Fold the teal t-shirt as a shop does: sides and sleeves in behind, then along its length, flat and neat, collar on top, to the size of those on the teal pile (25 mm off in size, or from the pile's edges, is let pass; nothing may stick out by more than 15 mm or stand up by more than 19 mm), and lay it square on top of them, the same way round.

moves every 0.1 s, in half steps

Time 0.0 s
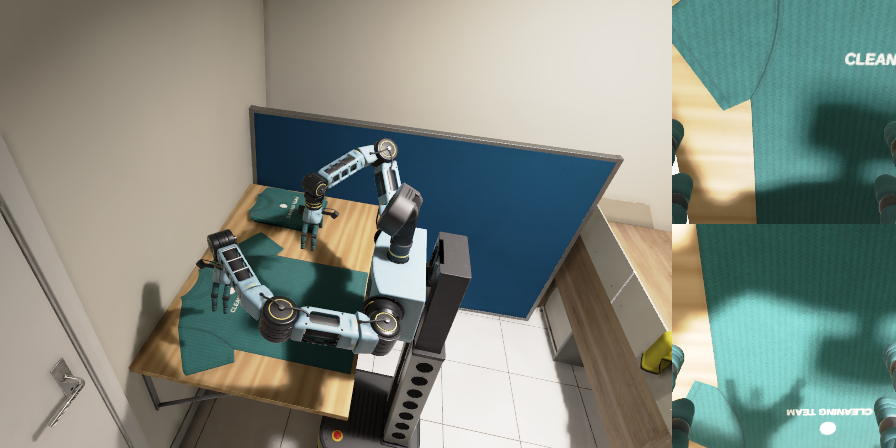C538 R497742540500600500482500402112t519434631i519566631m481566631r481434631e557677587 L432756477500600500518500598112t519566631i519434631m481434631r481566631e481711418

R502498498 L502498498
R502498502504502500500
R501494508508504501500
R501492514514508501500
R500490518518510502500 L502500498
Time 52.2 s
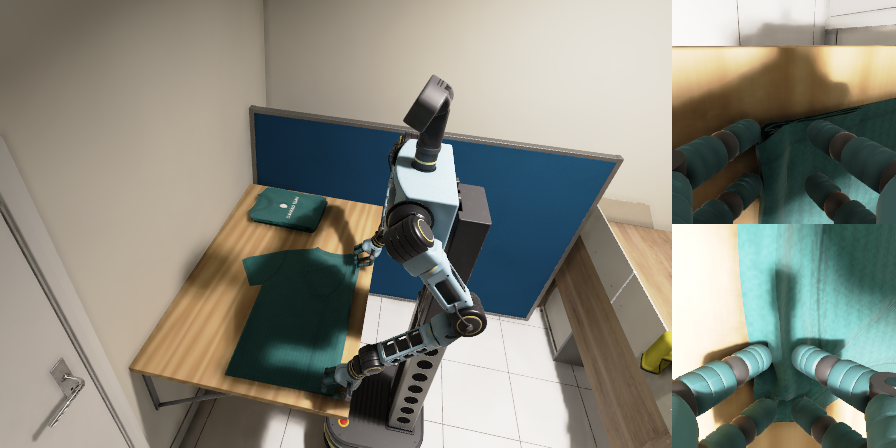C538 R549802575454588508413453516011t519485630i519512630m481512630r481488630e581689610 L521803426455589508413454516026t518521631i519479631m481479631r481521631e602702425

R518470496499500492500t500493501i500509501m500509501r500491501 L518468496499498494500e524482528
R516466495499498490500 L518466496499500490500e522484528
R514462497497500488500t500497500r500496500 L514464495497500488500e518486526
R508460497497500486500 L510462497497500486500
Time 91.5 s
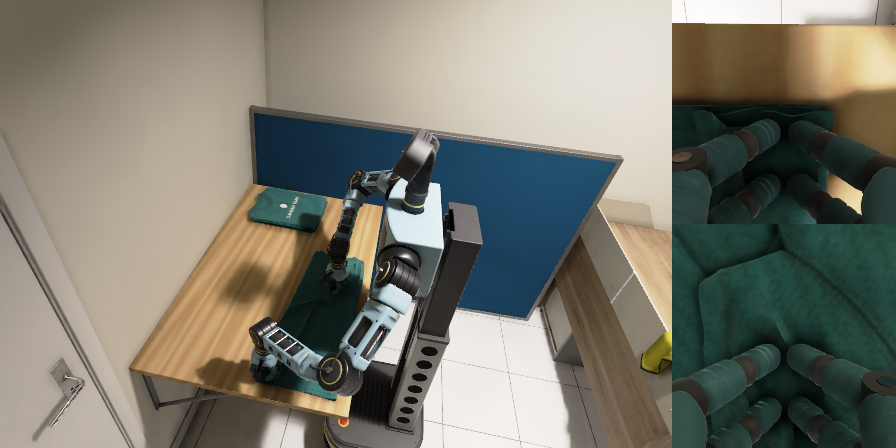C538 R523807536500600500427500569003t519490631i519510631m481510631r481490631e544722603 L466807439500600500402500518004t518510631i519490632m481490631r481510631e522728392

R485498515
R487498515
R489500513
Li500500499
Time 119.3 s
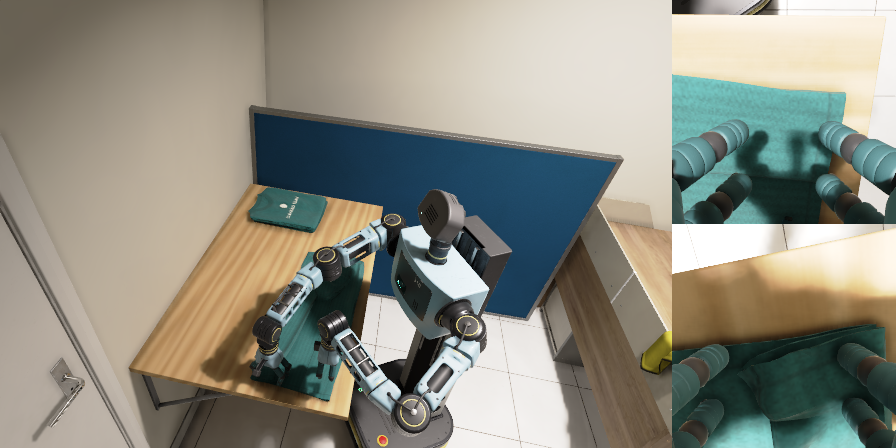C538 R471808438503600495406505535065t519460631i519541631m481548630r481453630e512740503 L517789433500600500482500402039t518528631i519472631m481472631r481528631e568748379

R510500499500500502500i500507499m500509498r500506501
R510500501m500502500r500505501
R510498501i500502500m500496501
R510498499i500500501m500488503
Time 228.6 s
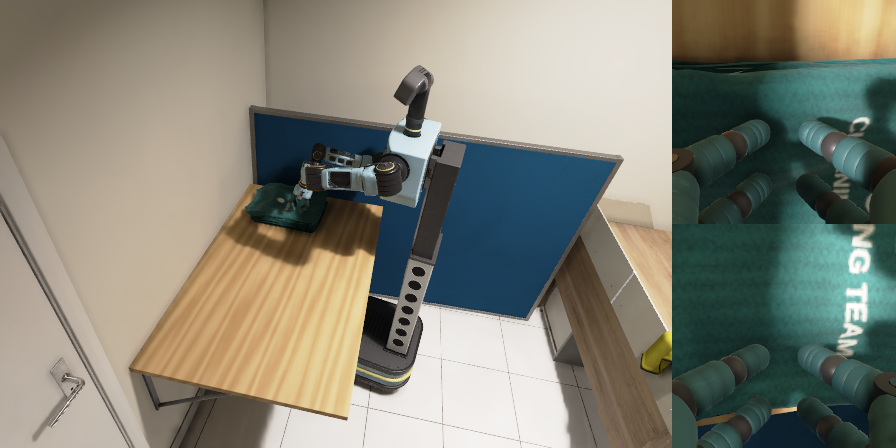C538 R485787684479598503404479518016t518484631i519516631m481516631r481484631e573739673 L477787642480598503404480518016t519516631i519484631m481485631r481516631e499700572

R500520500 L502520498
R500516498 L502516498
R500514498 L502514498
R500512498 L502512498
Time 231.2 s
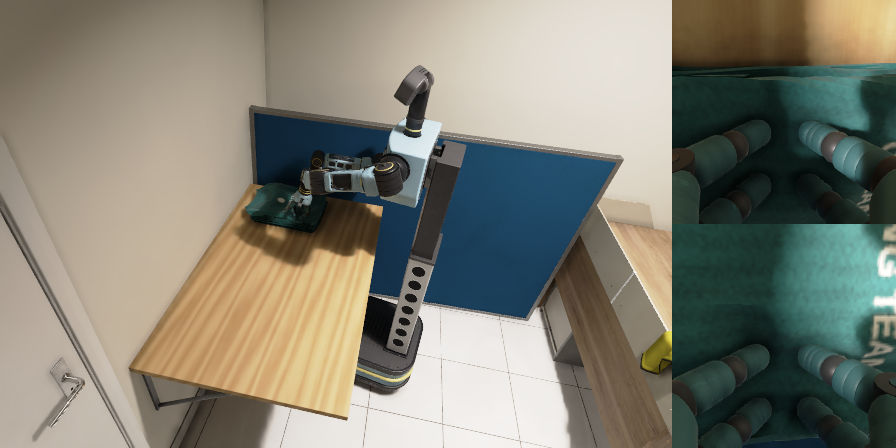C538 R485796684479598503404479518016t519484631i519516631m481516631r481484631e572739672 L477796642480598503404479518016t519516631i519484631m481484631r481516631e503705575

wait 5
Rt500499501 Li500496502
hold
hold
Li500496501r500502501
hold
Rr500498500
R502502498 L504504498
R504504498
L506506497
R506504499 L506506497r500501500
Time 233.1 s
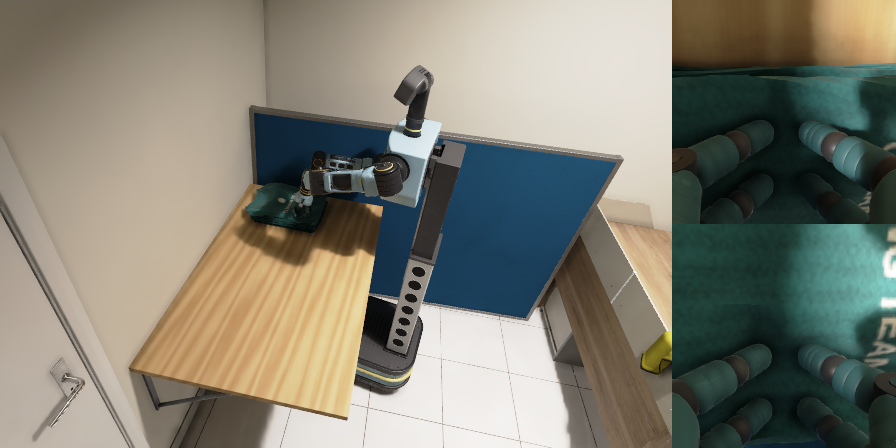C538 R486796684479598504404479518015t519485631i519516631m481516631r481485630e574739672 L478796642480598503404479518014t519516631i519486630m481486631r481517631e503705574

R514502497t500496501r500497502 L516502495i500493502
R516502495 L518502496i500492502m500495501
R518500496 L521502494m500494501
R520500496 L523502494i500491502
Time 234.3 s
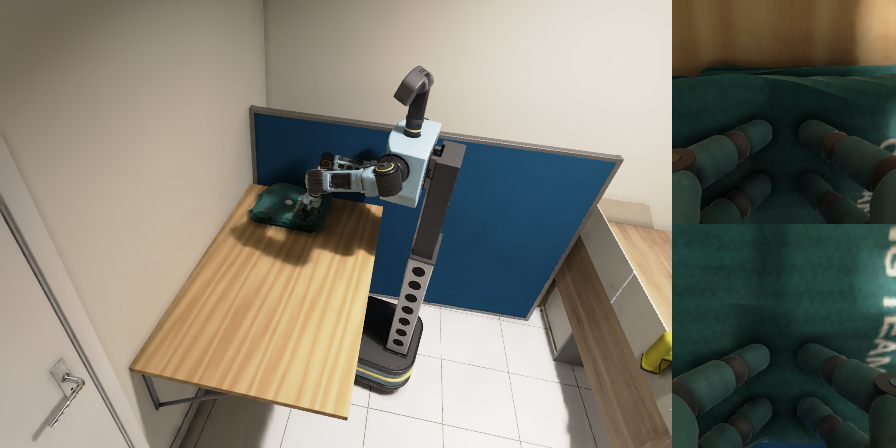C538 R496796682479598504404479518016t519484631i519516631m481516631r481484631e584743672 L488796640479598504404479518015t519516631i519485631m481484631r481516631e501703572

R529502494 L531502493i500489502
R529502494 L531502495
R527502494 L529504494
R527502494500500498500 L527504494
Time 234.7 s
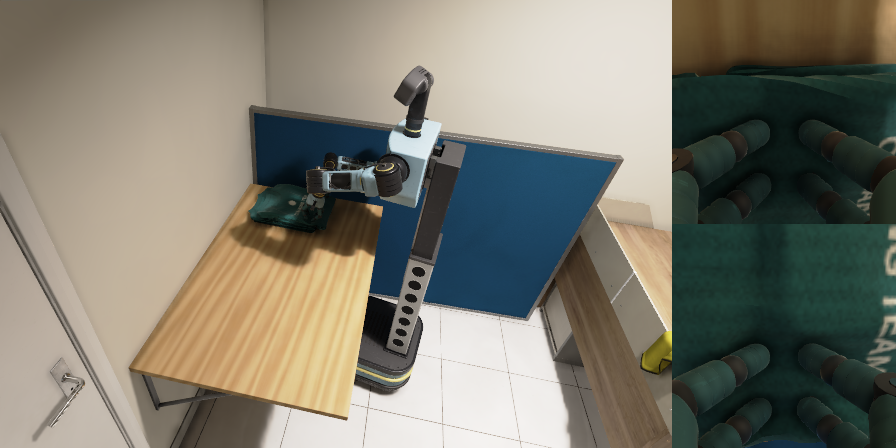C538 R500796681479598504404479518016t519484631i519516631m481516631r481484631e588744672 L493796640479598504404479518016t519516631i519484631m481484631r481516631e500703572

R525502494 L525504494
R520498496t499496501r500495502 L521500494i500490503
R514490497 L516492495i500490503
R508482499 L510484497
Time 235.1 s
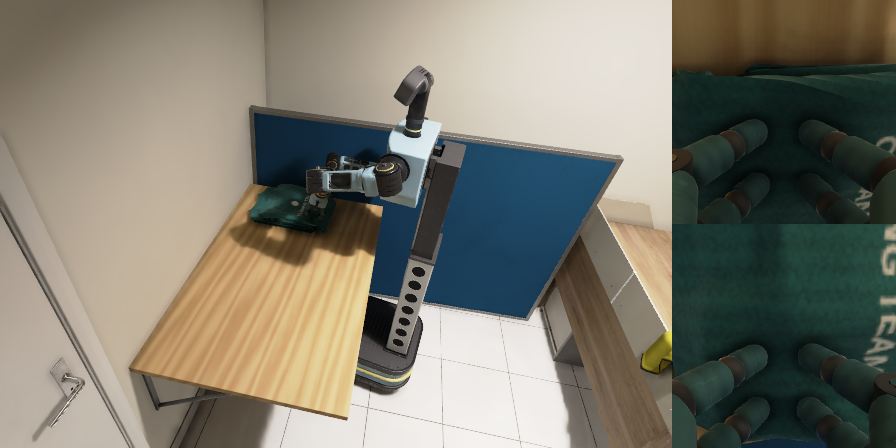C538 R503796681480598504404479518018t518482631i519516631m481516631r481482632e591744672 L496796639480598503404479518019t519516631i519481632m481482632r481516631e500703572

R504476498t500498501 L506478499
R502472498r500498500 L502474498i500495501
R502472498t501502499r500502499 L502472498i500499500m500502499
R502476498t501503499r500504499 L502476498i500506499m500504499
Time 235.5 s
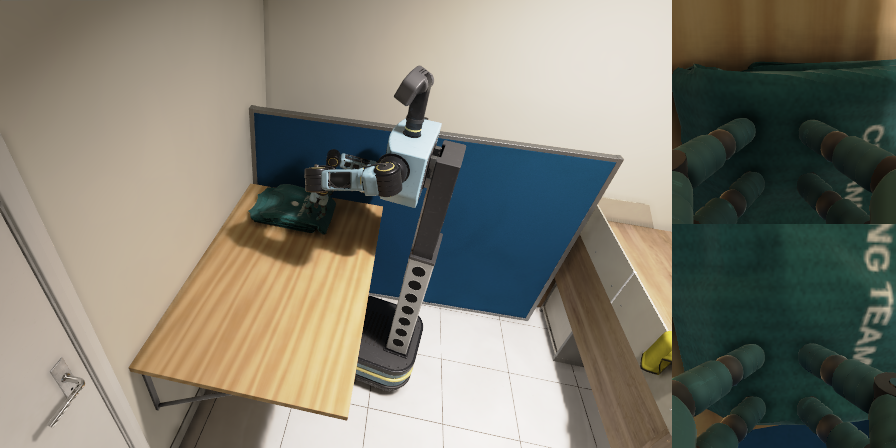C538 R504791681480598504404479518018t518482632i519516631m481516631r481481632e591744673 L496791639480598504404479518024t519516631i519475633m481481632r481516631e499701571

R502484498 L502484498i500508498
Lm500503499
Rr500501499
Li500502499
hold
Rt500497500i500504500m500504500r500497500 L500498496t500503500i500498500m500497500r500503500
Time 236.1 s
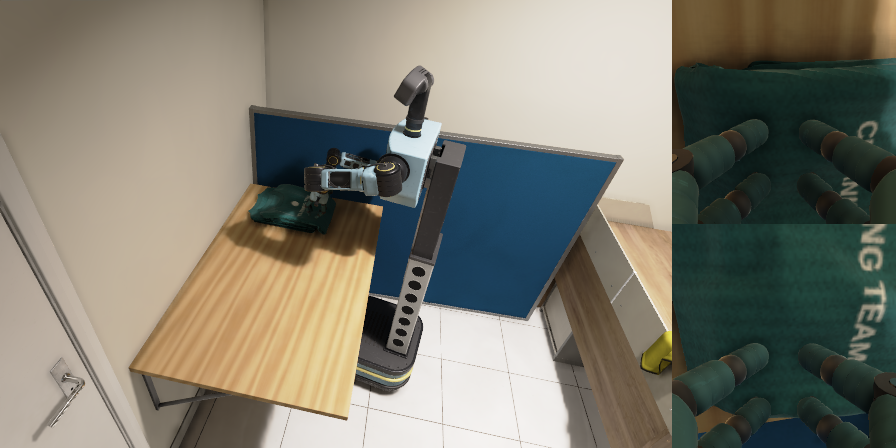C538 R504790681480598504404480518017t519484631i519516631m481516631r481484631e591744673 L496790639480598504404479518017t519516631i519483631m481484631r481516631e498700570

R500494498t500485500i500515500m500516500r500485500 L500494496t500515500i500485500m500485500r500515500
R498488498500500502500t500474500i500527500m500527500r500473500 L498488496t500526500i500474500m500473500r500527500
R498480496498498504500t500466500i500535500m500535500r500465500 L499482494t500534500i500465500m500465500r500535500
R498476496t500467500i500536500m500536500r500464500 L497478494502500502500t500533500i500464500m500464500r500537499
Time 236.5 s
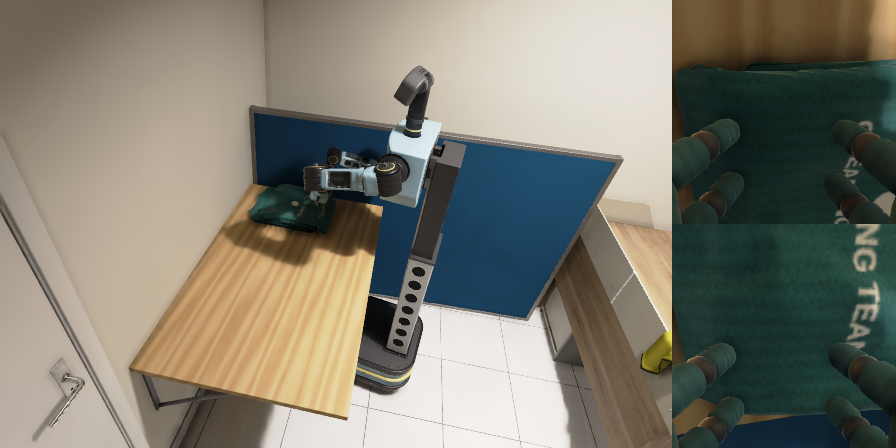C538 R503788681479598503404479518065t519458632i519539632m481539632r481461632e591744673 L496789639480598504404479518064t519541632i519461632m481461632r481539632e498699570

R498472496498498504500i500527499m500527499r500473499 L497474492i500473499m500473499r500527499
R496470496498500504500t500487499 L497472492t500514499
R494468496496500504500 L495470490t500506499
R493464493496500504500 L495466490502500502500
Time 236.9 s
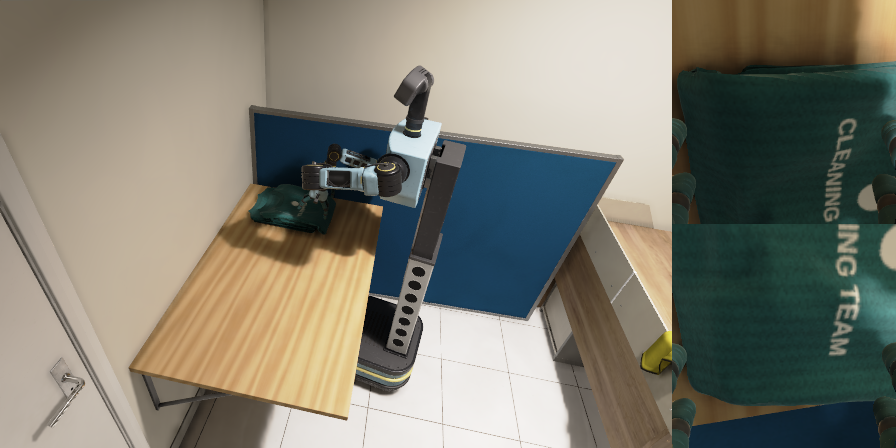C538 R503784680477597501404477518112t519435631i519566631m481566631r481435631e591744673 L495784637479598504404478518112t519566631i519435631m481435631r481566631e496696567

R493462493496498504500 L493466487
R493462493496498504500 L493464487502500502500
R493460491496498506500 L491464485502500502500
R493460491496498506500 L489464485
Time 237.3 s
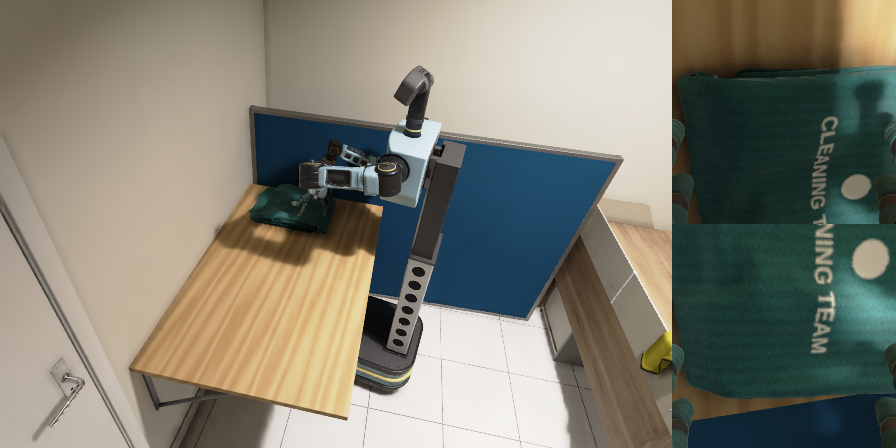C538 R501777679475597498405475517112t519434631i519566631m481566631r481434631e589743674 L493778636477597505404477517112t519566631i519434631m481434631r481566631e494692564

R491458489494498505500 L489464483502500502500
R489458489492498503500 L489464483502500502500
R487456487492498503500 L488464481
R487456487492498505500 L486464479502502502500
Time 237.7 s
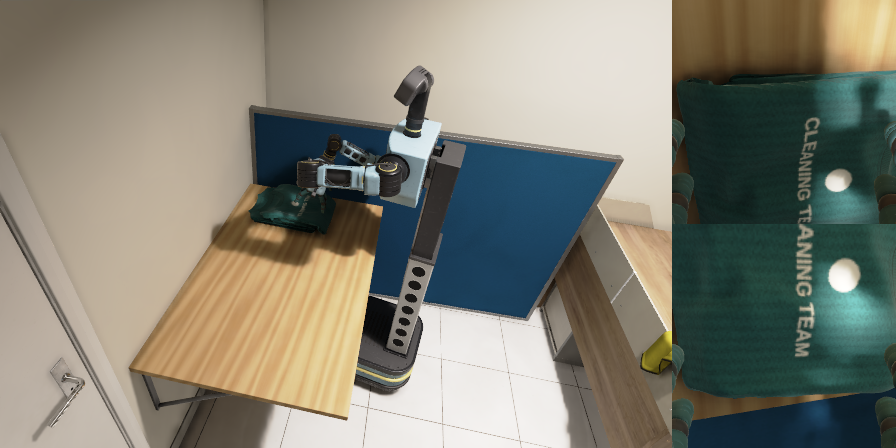C538 R499770677472596494405474517112t519434631i519566631m481566631r481434631e586743674 L491772633476597507405475517112t519566631i519434631m481434631r481566631e492689560

R487456487492496505500 L486464477502502502500
R487456485492496505500 L484462477
R485456483492496503500 L484464477502500502500
R483456483492498505500 L484464477504500502500e493472469
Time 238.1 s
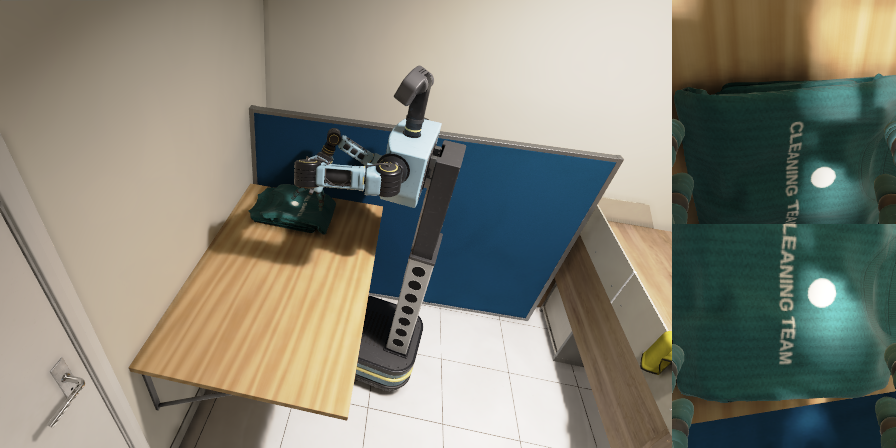C538 R496763675469595489406472517112t519434631i519566631m481566631r481434631e583742674 L488766629475597508405474518112t519566631i519434631m481434631r481566631e490685555

R484458481490498505500 L484466475
R484458481490498505500 L482466472
R484458479492496503500 L482468472502500502500
R482458478492496505500 L480468472
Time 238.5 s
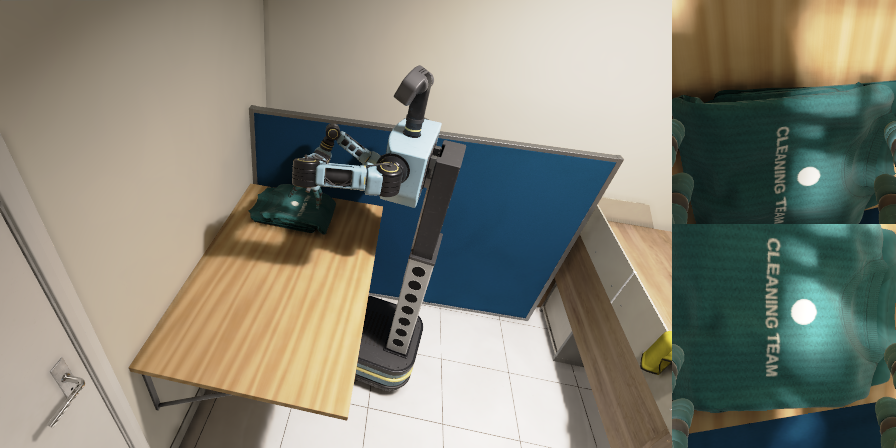C538 R493755672467593483406470517112t519434631i519566631m481566631r481434631e578741673 L485760625474596510405473517112t519566631i519434631m481434631r481566631e489680549

R482462478492496505500 L480468472502502502500
R484462479492498505500 L480470470502502502500
R484464479492498503500 L480472472
R484466477492498503500 L480474470502500502500
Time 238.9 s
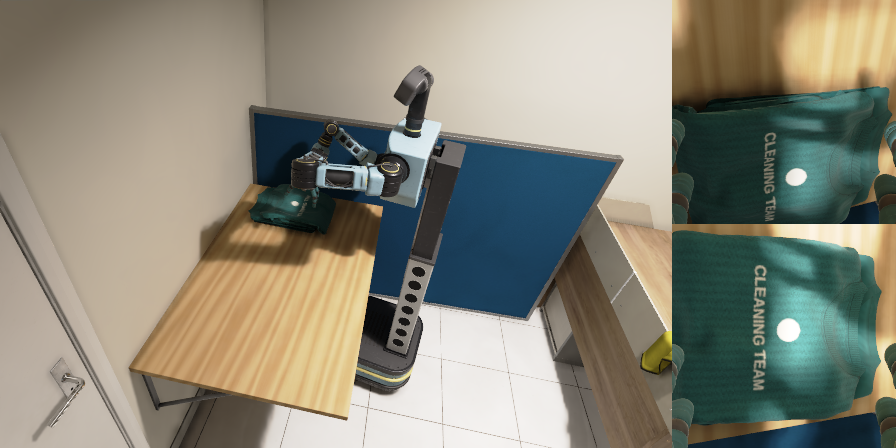C538 R490749668465591478407468517112t519434631i519566631m481566631r481434631e573739672 L481755620473596511406471518112t519566631i519434631m481434631r481566631e489677542

R484468479494496503500 L480476472
R484470479494498503500 L482478472504500502500
R484472479494498503500 L484480475
R486474481494498503500 L484480477
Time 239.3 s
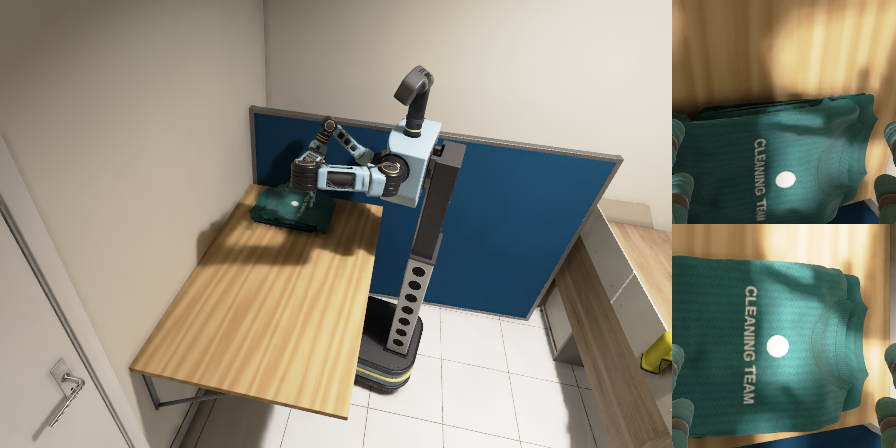C538 R487744664464589473407468517112t519434631i519566631m481566631r481434631e569738671 L478751616472595513406470517112t519566631i519434631m481434631r481566631e489676536

R488476481494498503500e483490507 L486482479
R487478483494498503500e487490513 L486484479
R489480485496498504500e489490515 L488488481502500500500
R491484487496498504500e491490513 L491490483
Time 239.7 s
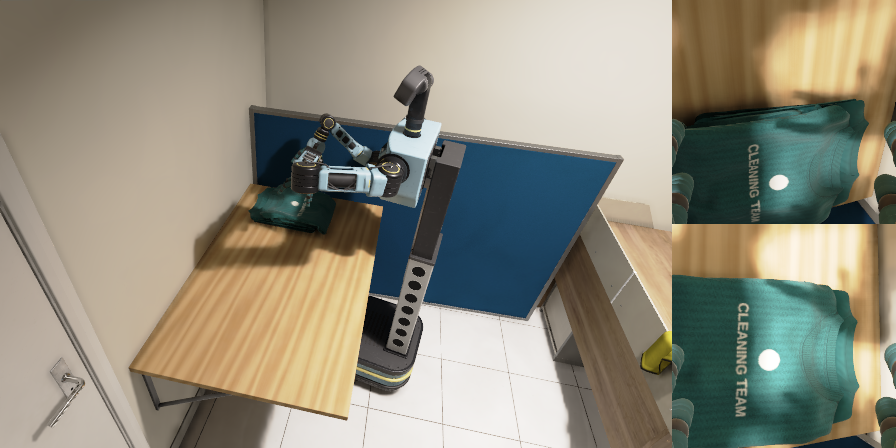C538 R484740661463588470407467517112t519434631i519566631m481566631r481434631e567736672 L475748612472595513406470517112t519566631i519434631m481434631r481566631e490674532

R495488492e493492511 L495492490
L499494494500500502500
hold
hold
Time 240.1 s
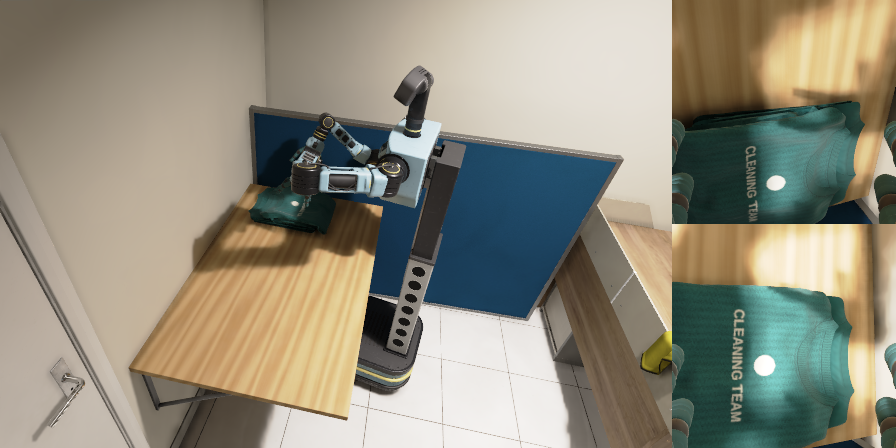C538 R483739660462587469408466517112t519434631i519566631m481566631r481434631e566735673 L474748611471595514406469517112t519566631i519434631m481434631r481566631e490674530

hold
hold
hold
R504500498
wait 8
R502500500 L502502500
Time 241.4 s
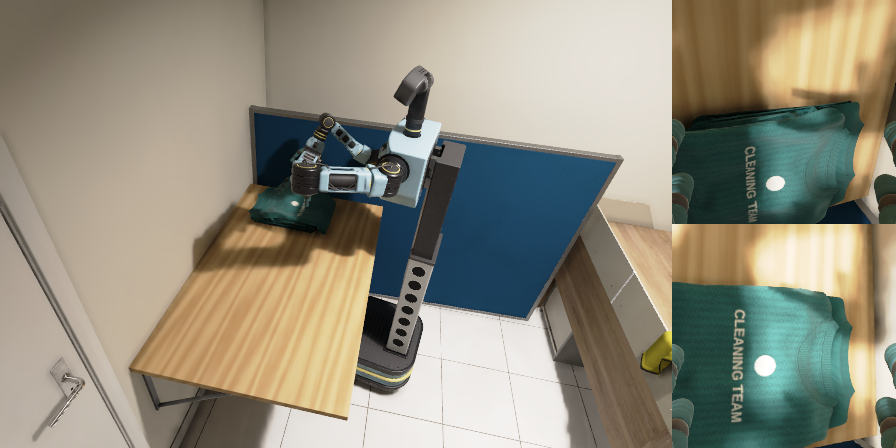C538 R483739660462587469408466517112t519434631i519566631m481566631r481434631e566736673 L474748611471595514406469517112t519566631i519434631m481434631r481566631e490674530

R502510500e498510500 L502510500e500508502
R502524500e498524500 L502526498e500522502
R502542500e498540500 L502542498e500540502
R502556500e502550500 L502556498e500554502
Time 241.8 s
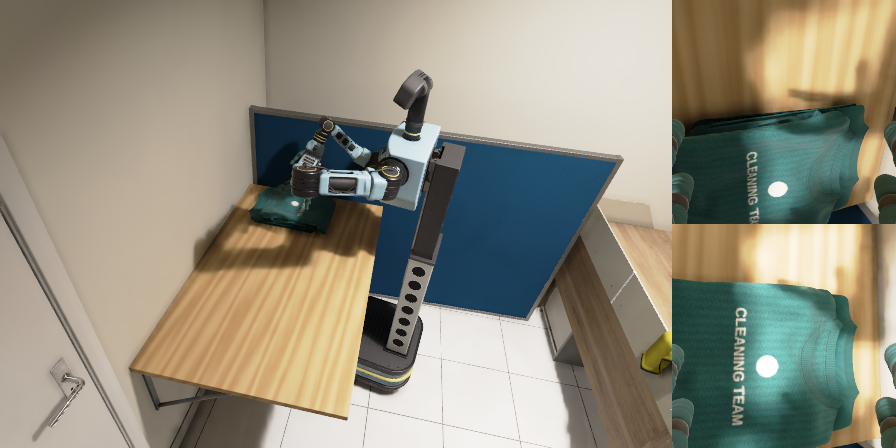C538 R483744660462587469408466517112t519434631i519566631m481566631r481434631e566739673 L474753611471595514406469517112t519566631i519434631m481434631r481566631e490677530

R502560500e502554500 L502560500e500558502
R502560500e502554500 L502558500e500556502
R502554498e500552500 L502554500e500554502
R502550498e498550500 L502550500e500552502
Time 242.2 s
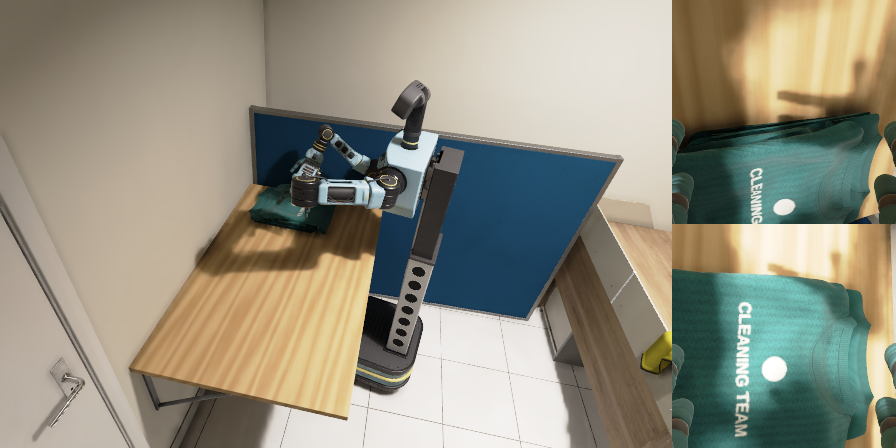C538 R483754660462587469408466517112t519434631i519566631m481566631r481434631e567748673 L474763611471595514406469517112t519566631i519434631m481434631r481566631e490687530

R502546498e496548502 L502548500e500552500
R502548500e496550502 L502548500e500552500
R502550500e496552502 L502550498e500554500
R502552500e498554500 L502552498e500554500
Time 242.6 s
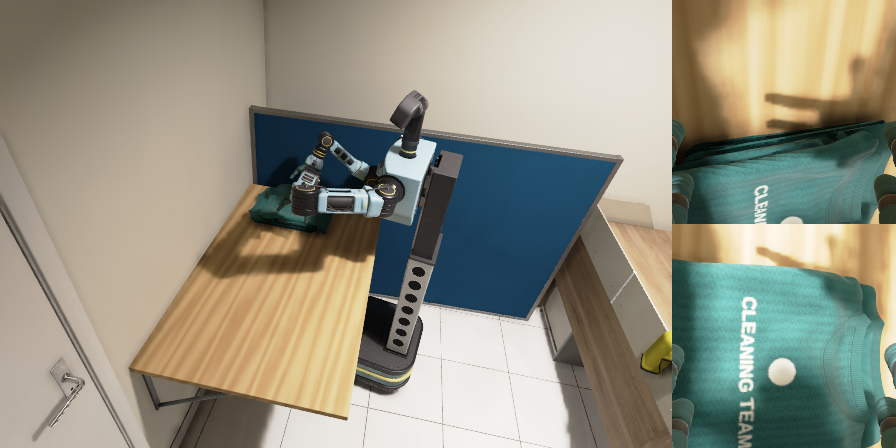C538 R483763660462587469408466517112t519434631i519566631m481566631r481434631e567757673 L474772611471595514406469517112t519566631i519434631m481434631r481566631e490696530

R502548500e496552500 L502548500e500552500
R502536500e492544501 L502536500e500544500
L502520500
hold
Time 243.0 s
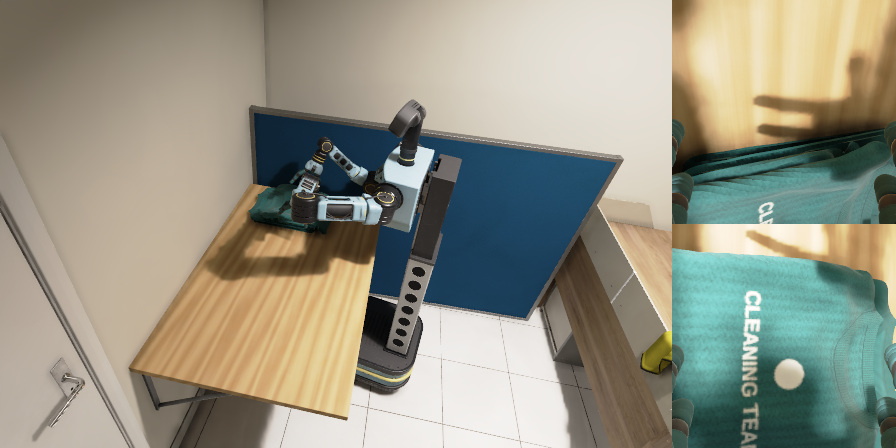C538 R483769660462587469408466517112t519434631i519566631m481566631r481434631e566765673 L474777611471595514406469517112t519566631i519434631m481434631r481566631e490703530

R504500498
hold
hold
hold
R498502502t500506500i500494500m500494500r500506500 L498500506t500494500i500506500m500506500r500494500
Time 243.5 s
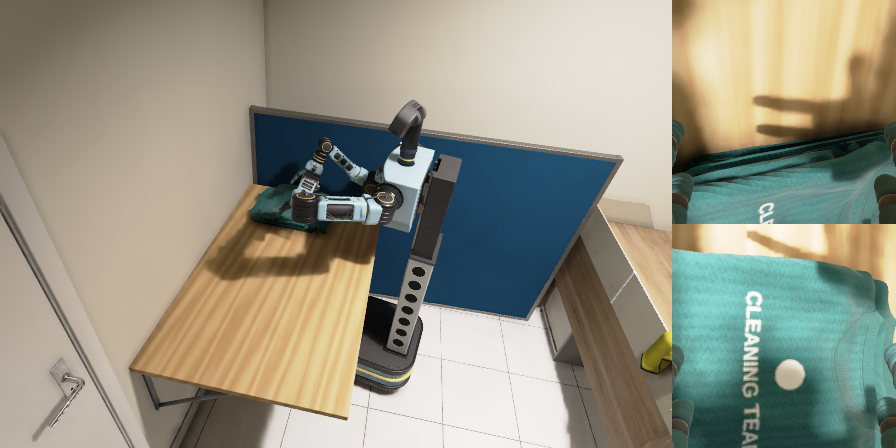C538 R483769660462587469408466517112t519434631i519566631m481566631r481434631e566765673 L474778611471595514406469517112t519566631i519434631m481434631r481566631e490703530

R494502505502502500500t500512500i500488500m500488500r500512500 L495500514500500502500t500488500i500512500m500512500r500488500
R487502509504502502500t500511500i500488500m500488500r500512500 L490498523t500488500i500511500m500512500
R483502513506502504500t500511500i500489500m500489500r500511500 L489498529500500504500t500489500i500511500m500511500r500490500
R481504514506502504500t500511500i500489500m500489500r500511500 L485498533502500504500t500489500i500511500m500511500r500490500
